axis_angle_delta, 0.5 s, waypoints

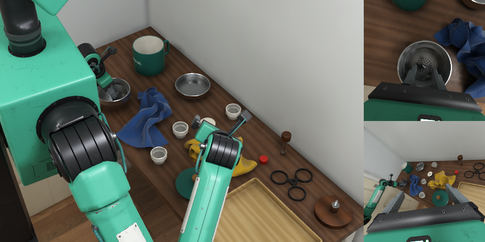R 451 -145 354, 40 75 -54, 64 -64 -43, 110. L 366 458 53, 32 5 -95, 15 -99 0, 40. Base. Camera -89 -986 1386, 33 63 -71, 88 -47 -1

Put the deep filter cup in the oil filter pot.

right position: 0.0 0.0 0.0
left position: 0.9 0.2 -2.7; rotation: 0.27 -0.96 0.11 0.1
base: 0.0 0.0 0.0
